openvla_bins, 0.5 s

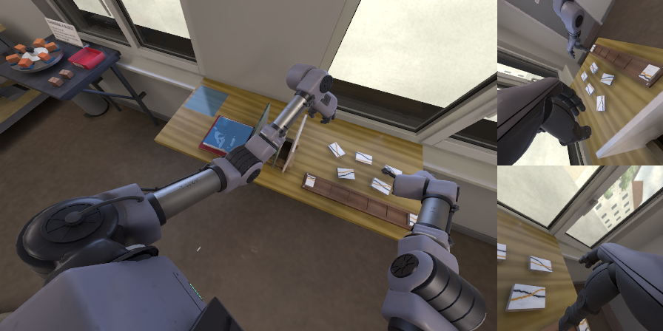R 652 81 676, 36 40 84, 85 -51 -12, 96, tips 15 -12 123, 26 105 124, 5 106 125, -16 106 122, -40 102 103. L 282 -195 674, 17 7 98, -90 -40 19, 28, tips 15 -25 125, 22 -69 125, 5 -69 125, -11 -40 66, -27 -38 60. Base. Camera 798, 0 -43 -90

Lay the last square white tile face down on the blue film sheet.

128 128 128 128 128 128 255 128 128 128 128 128 128 128 128 128 128 128 128 128 128 128 128 128 128 128 128 128 75 128 128 128 128 128 128 128 128 128 128 128 128 128 128 128 79 121 137
